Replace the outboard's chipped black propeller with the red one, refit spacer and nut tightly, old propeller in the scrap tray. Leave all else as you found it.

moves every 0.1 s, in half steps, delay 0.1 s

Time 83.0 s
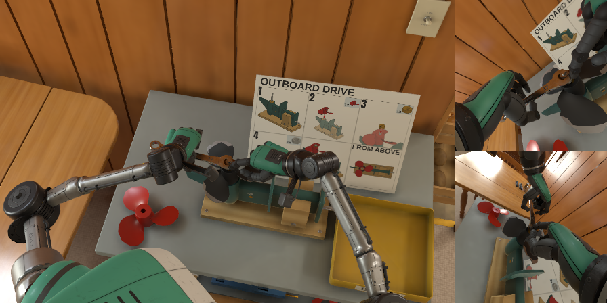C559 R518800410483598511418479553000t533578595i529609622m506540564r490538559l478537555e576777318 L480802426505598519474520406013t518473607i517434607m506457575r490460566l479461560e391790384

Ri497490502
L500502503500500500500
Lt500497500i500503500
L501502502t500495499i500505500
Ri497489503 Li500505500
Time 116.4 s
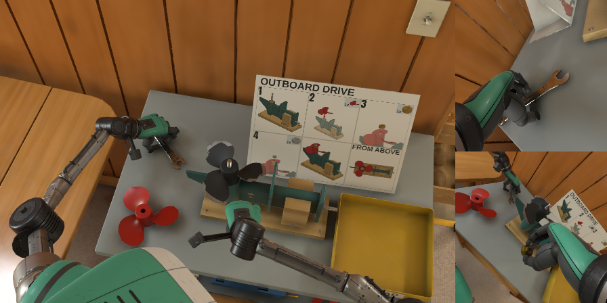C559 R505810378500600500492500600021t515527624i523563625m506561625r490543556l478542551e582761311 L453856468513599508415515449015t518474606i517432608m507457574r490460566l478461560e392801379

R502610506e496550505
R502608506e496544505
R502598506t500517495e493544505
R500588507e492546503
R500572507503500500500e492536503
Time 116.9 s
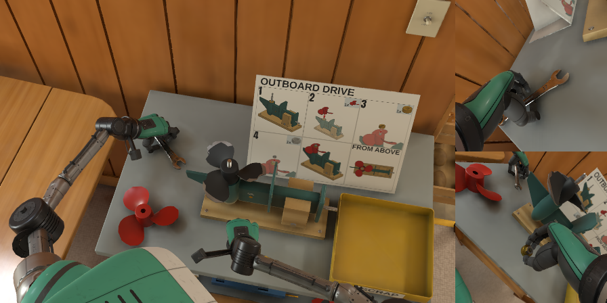C559 R505837379500600499493501600020t514527624i523563625m506561625r490543556l478542551e581774312 L453856468513599508415515449015t518474606i517432608m507457574r490460566l478461560e391801379

R502560506e494528502
R501542504
R501528502
R500514500
R501506502
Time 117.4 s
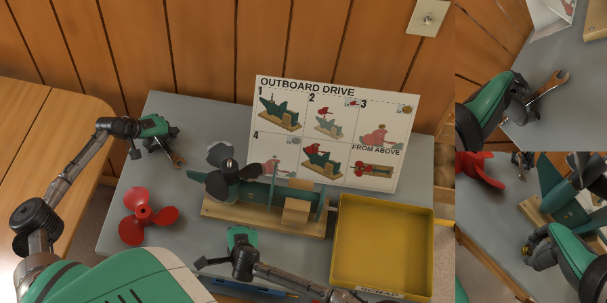C559 R506850381500600500493500600020t514527624i523563625m506561625r490543556l478542551e579781313 L453856468513599508415515449015t518474606i517432608m507457574r490460566l478461560e391801379

hold
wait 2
R499500498
R499504498
R499508498
R502508499
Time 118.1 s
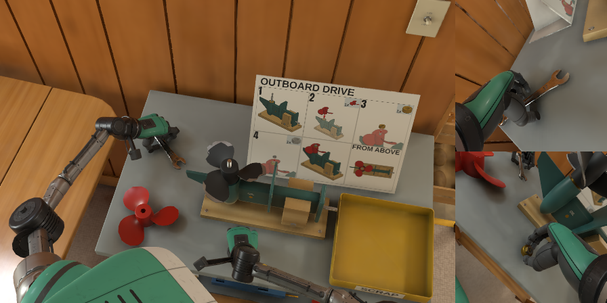C559 R506850381500600500493500600020t514527624i523563625m506561625r490543556l478542551e579782313 L453856468513599508415515449015t518474606i517432608m507457574r490460566l478461560e391801379

R502508499t502517495
R500510500
hold
R500498500
hold
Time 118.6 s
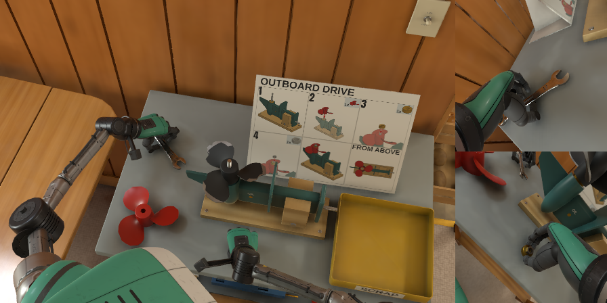C559 R506852381500600501493499600020t514527624i523563625m506561625r490543556l478542551e579783313 L453856468513599508415515449015t518474606i517432608m507457574r490460566l478461560e391801379

hold
hold
hold
hold
R499500498t502511497i499494498m500495498
Rt500503500i500499500m500499500
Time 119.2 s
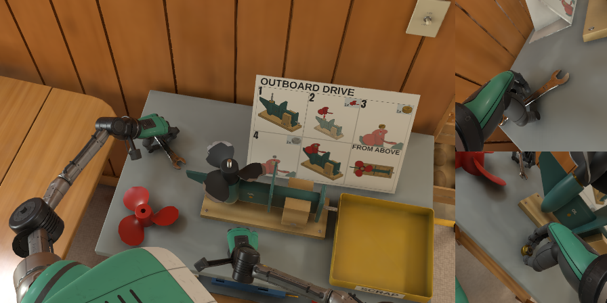C559 R506852381500600500493500600020t514527624i523563625m506561625r490543556l478542551e579783313 L453856468513599508415515449015t518474606i517432608m507457574r490460566l478461560e391801379

Rt500499500i500501500m500501500
Rt500499500i500501500m500501500
Rt500498500i500502500m500502500
Rt500498500i500502500m500503500
Rt500494500i500507500m500510500r500499502l500499501
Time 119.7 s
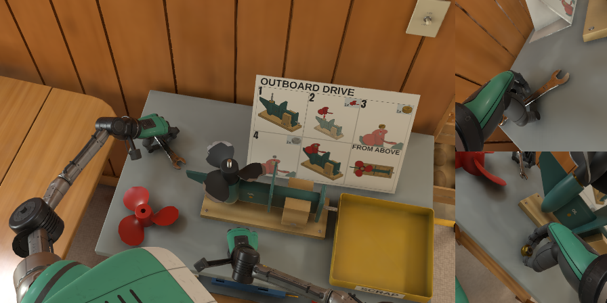C559 R506852381500600500493500600026t514524624i524565625m506563625r490543556l478542551e579783313 L453856468513599508415515449015t518474606i517432608m507457574r490460566l478461560e391801379

Rt501490500i500512500m500515500r500496503l501497503
Rt501492500i500511500r500499505l501498505
Rr500499504
Rt500499500r499501505l500500502
Ri500501500l500500503
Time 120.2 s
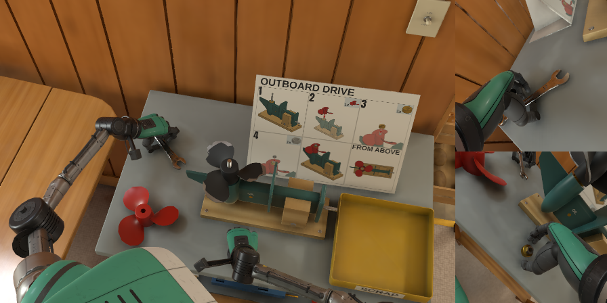C559 R506852381500600500493500600048t515515624i524578625m506578625r490541561l479539555e579783313 L453856468513599508415515449015t518474606i517432608m507457574r490460566l478461560e391801379

Rr500500503
Rr500500502l500500503
R500494500
R500478500r500499501
R500458500r500499501
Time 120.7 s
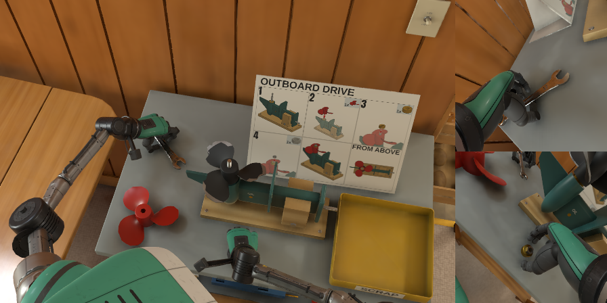C559 R506852381500600500493500600049t515515624i524579625m506579625r490541565l478539559e579783313 L453856468513599508415515449015t518474606i517432608m507457574r490460566l478461560e391801379

R500436500
R500418497e509458499
R498400494e509448499
R497390492500498500500e509444496
R498388490500492500500e509444491
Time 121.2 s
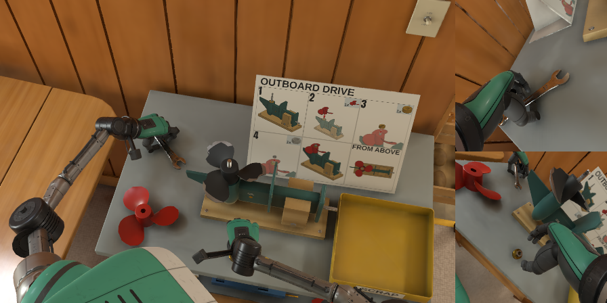C559 R506835380500600501493499600049t515515624i524579625m506579625r490540566l478539559e581774312 L453856468513599508415515449015t518474606i517432608m507457574r490460566l478461560e391801379

R498388490497486500500
R498386490497482500500
R498386497498480501500
R496390512500480500500
R495402538500480500500e486456515
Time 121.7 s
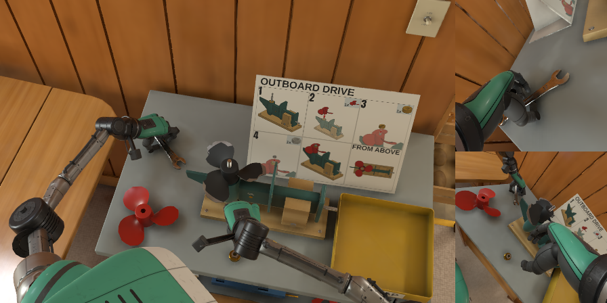C559 R505806378500600500481500598049t515515624i524579625m506579625r490540566l478539559e583761309 L453856468513599508415515449015t518474606i517432608m507457574r490460566l478461560e391801379

R492426569500478500500
R491454595498478501500
R493478608498478501500
R493492612500480500500
R493500612503486500500
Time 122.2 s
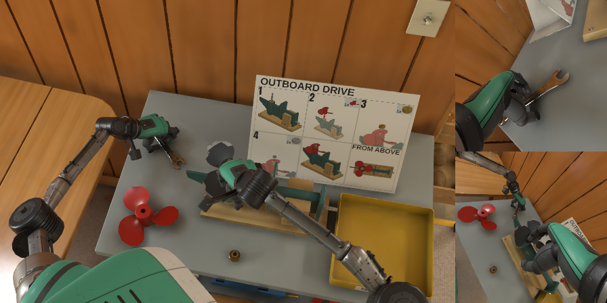C559 R503789396500600499462501593049t515515624i524579625m506579625r490540566l478539559e576755319 L453856468513599508415515449015t518474606i517432608m507457574r490460566l478461560e391801379

R494510602503490500500
R495532579e457512540
R498552553
R500560524
R502556506
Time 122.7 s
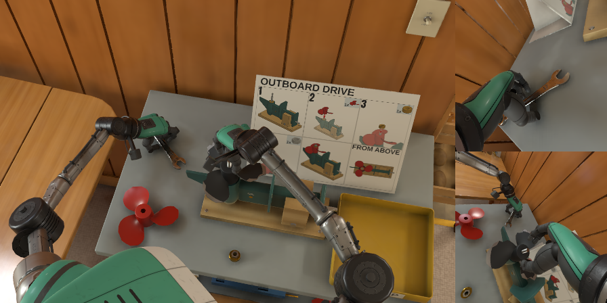C559 R501794419500600499455500589049t515515624i524579625m506579625r490540566l478539559e564759331 L453856468513599508415515449015t518474606i517432608m507457574r490460566l478461560e391801379

R500542500
R500526500
R500514500
R502506499
R502502499
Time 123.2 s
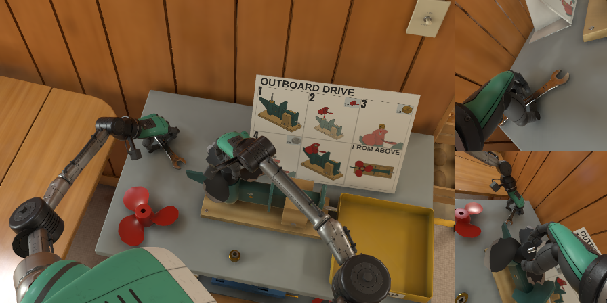C559 R501803420500600500455500589049t515515624i524579625m506579625r490540566l478539559e564763331 L453856468513599508415515449015t518474606i517432608m507457574r490460566l478461560e391801379

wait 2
Rt500501500i500499500m500499500
Rt500505500i500495500m500495500
hold
Rt500505500i500495500m500495500
Rt500499500i500501500m500495500
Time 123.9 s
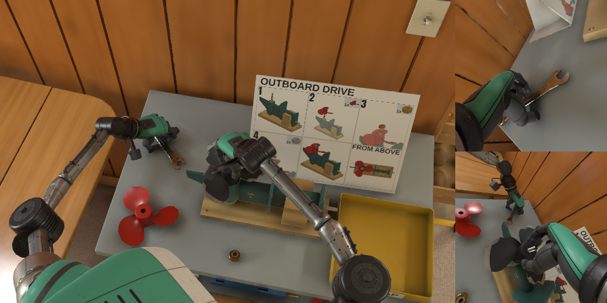C559 R502804420500600500455500589043t515518625i524575625m506575626r490540566l478539559e564764331 L453856468513599508415515449015t518474606i517432608m507457574r490460566l478461560e391801379

Rt500499500i500501500m500494500
Rm500494500
Rt500502500i500499500m500499500
Rt501510498i500495499m500495498r500500499l501500499
Rt502518497i499492499m499492497r500500497l501500497
Rt502521495i499490498m499489496
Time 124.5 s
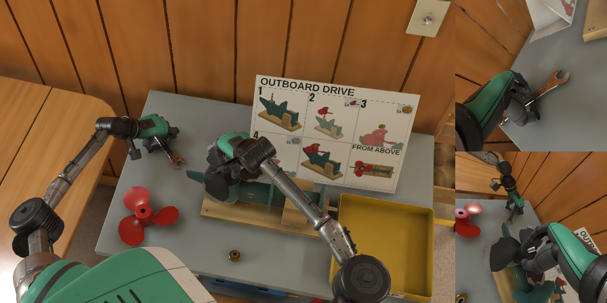C559 R502803420500600500455500589040t515519624i524574625m507572626r490540565l479539559e564764331 L453856468513599508415515449015t518474606i517432608m507457574r490460566l478461560e391801379

Rt501516497i499493499m499491497r500500497
Rt500513498m500492498r500500497l501501498
Rl501501498
Rr500500497l500500498
Ri500494499m500493498l500500498
R500492500r500501497l500500498
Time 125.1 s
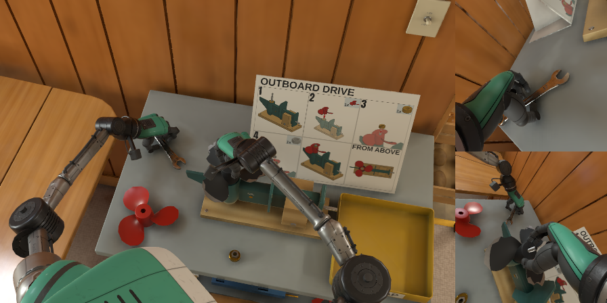C559 R502803420500600500455500589039t515519624i523574625m506571625r490540560l479540554e564764331 L453856468513599508415515449015t518474606i517432608m507457574r490460566l478461560e391801379

R500482500
R500466500r500501498l500501498
R499454498t500516497i499493499m499491497r500501498
R499446498t501518496i499491499m499490497
R500444500t501519496r499501499l500501499
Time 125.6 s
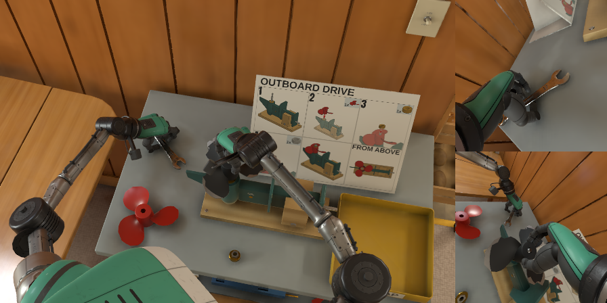C559 R502797420500600500455500589038t515519624i524574625m506571625r490541557l478541551e564761332 L453856468513599508415515449015t518474606i517432608m507457574r490460566l478461560e391801379

R500444500i499491498r499502499e492470503
R500446500e491470504
R499448498e493472500
R499448498
R503444498
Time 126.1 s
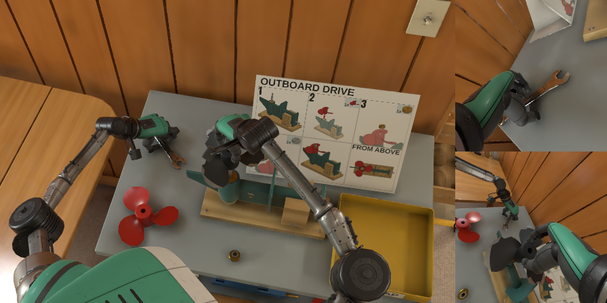C559 R502784420500600500455500589038t515519624i524574625m506571625r490543556l478542551e562755332 L453856468513599508415515449015t518474606i517432608m507457574r490460566l478461560e391801379

R509438496
R535450483500506500500
R569472466499518498500
R594492453500526500500
R604500449500528500500e568500433
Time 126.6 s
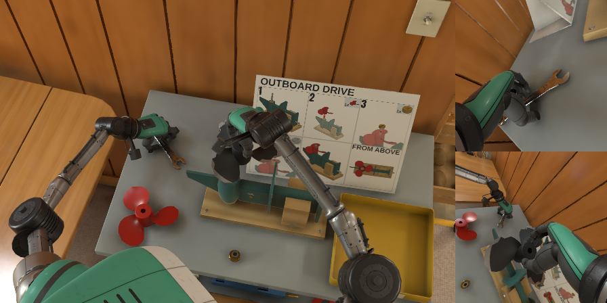C559 R511773415500600500462500593038t515519624i524574625m506571625r490543556l478542551e565751328 L453856468513599508415515449015t518474606i517432608m507457574r490460566l478461560e391801379

R604504449498528501500e563502429
R602504450499528498500e555504429
R600510452499528498500e550508428
R603514455499528498500
R605516458498526501500
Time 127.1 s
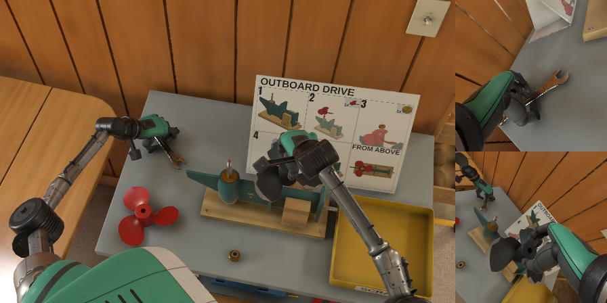C559 R538775403500600500487500599038t515519624i524574625m506571625r490543556l478542551e581752310 L453856468513599508415515449015t518474606i517432608m507457574r490460566l478461560e391801379

R606524463498526501500
R604530466500528500500
R603534472499528498500e520512445
R602538475499528498500
R602538475499528498500
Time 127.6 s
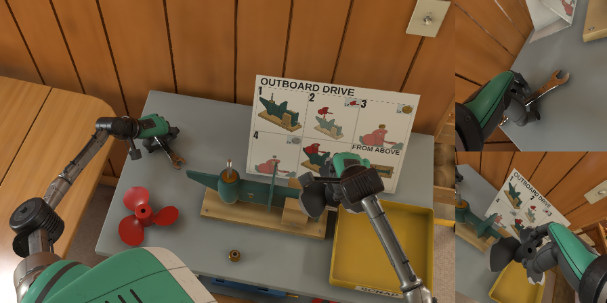C559 R565783394500600500511500599038t515519624i524574625m506571625r490543556l478542551e589757294 L453856468513599508415515449015t518474606i517432608m507457574r490460566l478461560e391801379

R602544475500528500500
R602542475500528500500
R599546477499528498500
R593554479499528498500
R577572480500522500500
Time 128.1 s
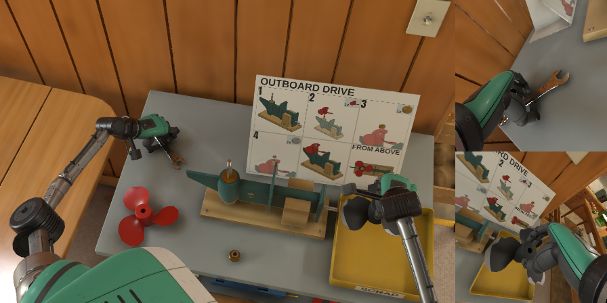C559 R591795388500600500536500593038t515519624i524574625m506571625r490543556l478542551e592762283 L453856468513599508415515449015t518474606i517432608m507457574r490460566l478461560e392801379

R560588485500514500500e503518473
R536600489
R518604495500502497500
R505602497
R499594498
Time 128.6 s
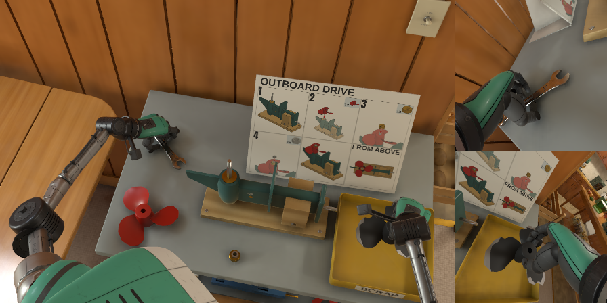C559 R602820385500600499544501590038t515519624i524574625m506571625r490543556l478542551e592767278 L453856468513599508415515449015t518474606i517432608m507457574r490460566l478461560e391801379

R497578500
R497564500
R499548498
R499534498
R499518498
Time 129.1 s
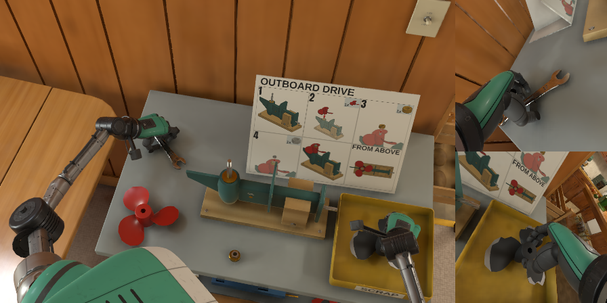C559 R602838385500600500544500590038t515519624i524574625m506571625r490543556l478542551e592773280 L453856468513599508415515449015t518474606i517432608m507457574r490460566l478461560e391801379

R500506500
R500500500
hold
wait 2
R500500500
R500504500e500494503
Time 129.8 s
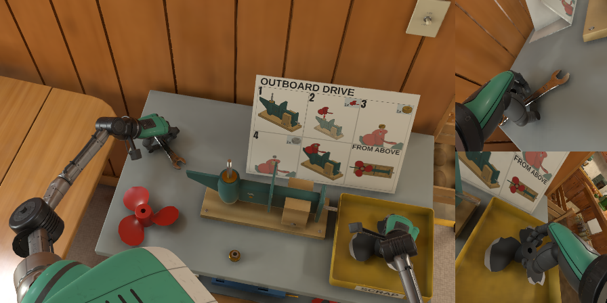C559 R602840385500600500544500590038t515519624i524574625m506571625r490543556l478542551e592774280 L453856468513599508415515449015t518474606i517432608m507457574r490460566l478461560e391801379

R499508498
R499508498
R499512498
R500496500t500520495m500491497 L500498500
hold
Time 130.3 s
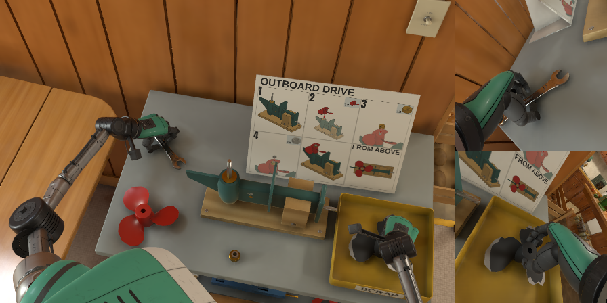C559 R602841386501600500544499590038t514519624i524573625m506571625r490543556l478542551e592774280 L453856468513599508415515449015t518474606i517432608m507457574r490460566l478461560e391801379

hold
hold
hold
hold
R499498498t501510499i499495500m500495499
Rt501500500i500499500m500499500
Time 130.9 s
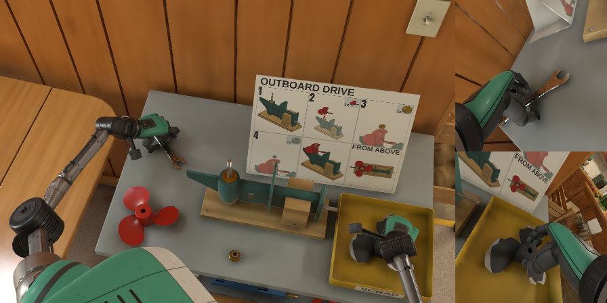C559 R602841386500600500544500590038t513520624i524573625m506571625r490543556l478542551e592774280 L453856468513599508415515449015t518474606i517432608m507457574r490460566l478461560e391801379

Rt500499500i500501500m500501500
Rt500499500i500502500m500502500
Rt500499500i500502500m500502500
Rt500498500i500503500m500503500
Rt500497500i500503500m500504500
Ri500501500m500504500r500499501l500499501
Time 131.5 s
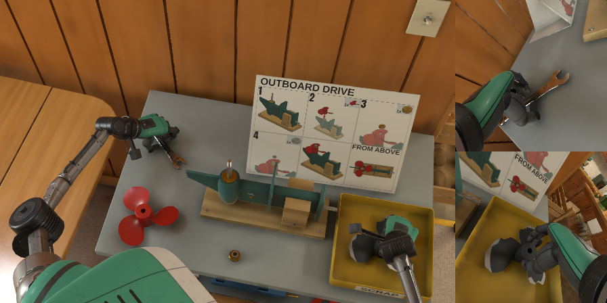C559 R602841385500600500544500590045t514516624i524577625m506575626r490543556l478542551e592773280 L453856468513599508415515449015t518474606i517432608m507457574r490460566l478461560e391801379

R500500500t501499500i500501500m500503500r500499502
Rr500498506l501498505
Rr500499504l501499504
Rl501499506
R500490500r500498503
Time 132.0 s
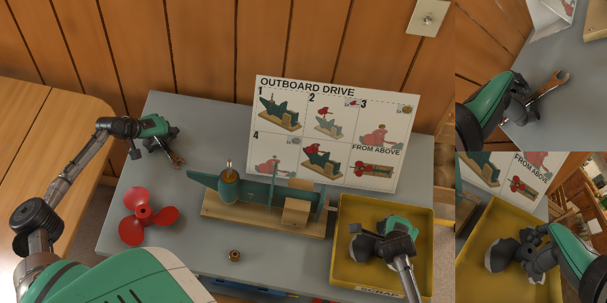C559 R602841385500600500544500590049t514515624i524578625m506579626r490541561l478540555e592774280 L453856468513599508415515449015t518474606i517432608m507457574r490460566l478461560e391801379

R500472500r500498504l500499504
R500448500l500500502
R500430500r500500502
R497412500r500501501
R493396500r500501501
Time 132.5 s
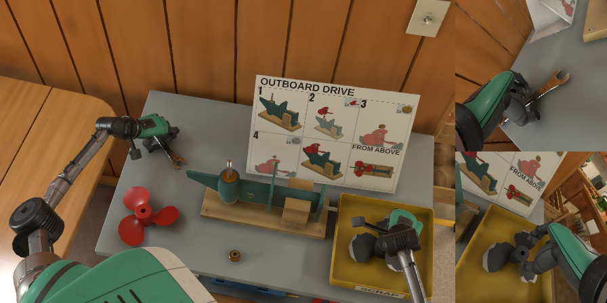C559 R602829385501600500544500590049t514515624i524578625m506579626r490539565l478539560e592771279 L453856468513599508415515449015t518474606i517432608m507457574r490460566l478461560e391801379

R477394499r500501501
R456400499e500470500
R431414499498498501500e500472503
R414426499498492501500e500478510
R404442499498486501500e499484513
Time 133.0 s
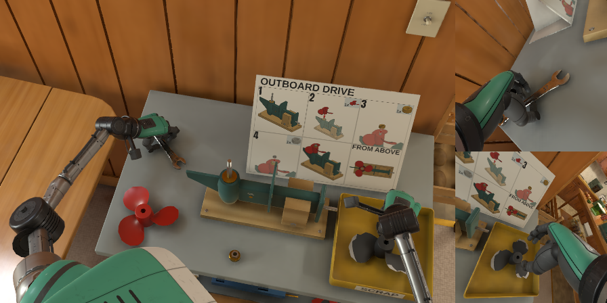C559 R592805385500600500543500590049t514515624i524578625m506579626r490540566l478539560e592765278 L453855468513599508415515449015t518474606i517432608m507457574r490460566l478461560e392800379

R399448502500480500500e498486518
R394452506501476502500e495482528
R390464506500476503500e494486536
R389470509498476501500e493486542
R388480515500476500500e490486549
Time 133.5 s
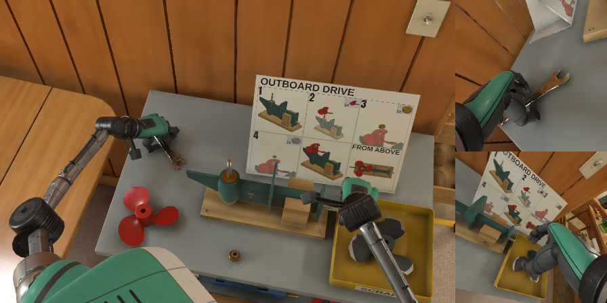C559 R565793386500600500526500597049t514515624i524578625m506579626r490540566l478539560e591761284 L453855468513599508415515449015t518474606i517432608m507457574r490460566l478461560e391801379

R389488516500476500500
R386492519501476502500
R388496518500476503500
R387496520498478501500
R387496520500478500500e468486569
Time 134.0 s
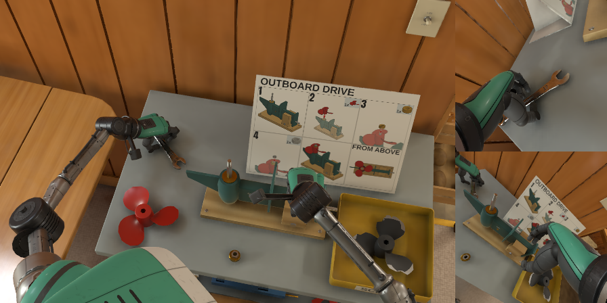C559 R536790391500600500505500600049t514515624i524578625m506579626r490540566l478539560e588758298 L453856468513599508415515449015t518474606i517432608m507457574r490460566l478461560e391801379

R387500520501476502500e464486567
R389504519501476502500
R389512519501476502500
R391518518501478502500
R392528517500476500500e449502560
